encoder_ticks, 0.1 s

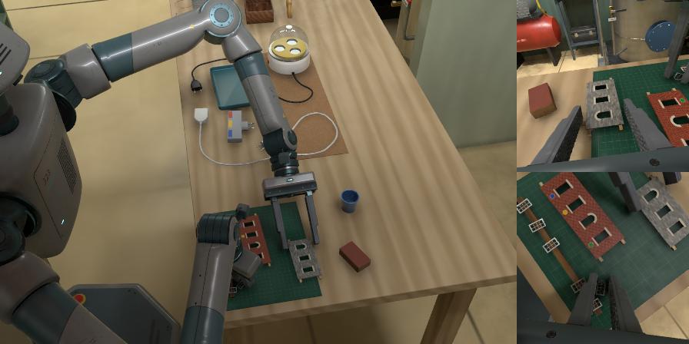R joints 63 37 -66 126 -110 95 25, 514 -102 15, 15 21 -97, 83 -56 0, 20. L joints 102 28 -139 97 46 20 -139, 650 -2 21, 17 -85 -50, -98 -19 0, 67. Torso joints 627. Camera 578 -848 1155, -2 69 -72, 100 0 -3
2767,2466,1301,3481,793,3124,2337,20,3212,2363,471,3152,2575,2271,467,67,627

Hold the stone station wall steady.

2766,2466,1300,3481,792,3123,2337,17,3217,2360,467,3153,2574,2267,470,64,627
